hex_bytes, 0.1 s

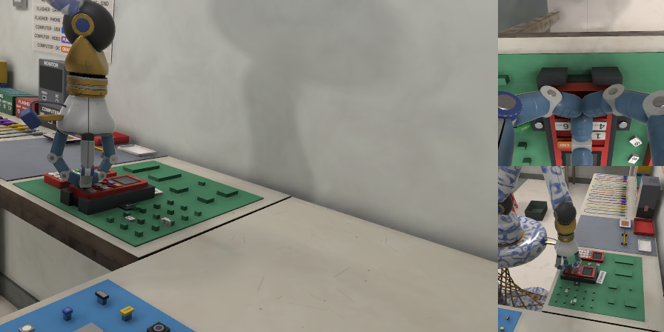R -244 232 649, 1 100 -1, -42 1 91, 0, tips 0 -7 134, 8 4 133, -7 4 134. Base. Camera 1122, 3 24 97, 99 -13 0

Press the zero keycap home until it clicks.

80880981B800800800FFD8007FC7F48128137EE7FF7F97EA800800800
